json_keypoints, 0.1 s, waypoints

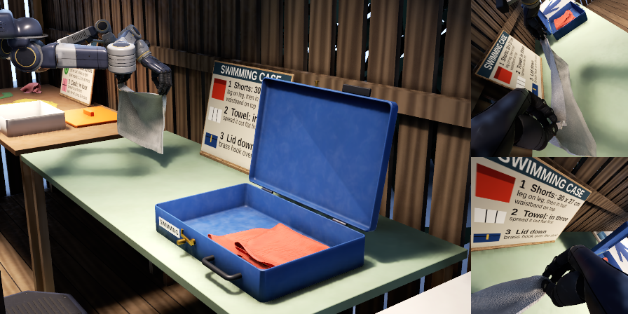R 573 -199 312, -1 0 -100, 66 -75 0, 0, tips 18 45 122, 22 60 126, 4 54 125, -12 51 121, -27 53 110. L 575 176 311, -1 0 -100, -25 97 0, 0, tips 18 -44 122, 22 -60 126, 4 -56 125, -13 -52 122, -27 -53 109. Base. Camera -515 -2232 716, 55 79 -28, 82 -58 -1
{"right": {"points": [573.3, -199.5, 431.8, 566.0, -192.0, 311.8, 579.3, -207.0, 311.7], "thumb": [18.1, 45.3, 121.7], "index": [22.0, 59.6, 125.9], "middle": [4.0, 54.3, 124.8], "ring": [-12.1, 50.6, 121.4], "little": [-27.2, 52.5, 109.6]}, "left": {"points": [576.1, 176.1, 431.3, 572.9, 186.0, 311.3, 577.8, 166.6, 311.3], "thumb": [17.6, -44.3, 121.9], "index": [22.2, -60.0, 126.0], "middle": [3.5, -56.2, 124.8], "ring": [-13.0, -51.9, 121.6], "little": [-27.5, -53.4, 109.2]}, "base": [0.0, 0.0, 0.000]}

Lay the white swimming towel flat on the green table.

{"right": {"points": [588.2, -203.6, 426.8, 581.1, -196.6, 306.8, 594.4, -211.5, 306.8], "thumb": [18.1, 63.6, 112.4], "index": [20.0, 42.5, 119.1], "middle": [4.6, 47.7, 121.6], "little": [-27.1, 52.5, 109.6]}, "left": {"points": [587.2, 177.3, 426.8, 583.9, 186.5, 306.7, 590.0, 167.0, 306.8], "thumb": [18.0, -63.8, 112.5], "index": [20.3, -41.9, 118.9], "middle": [4.1, -49.6, 121.7], "ring": [-13.0, -51.9, 121.7], "little": [-27.4, -53.3, 109.2]}, "base": [-0.8, -0.6, 0.000]}
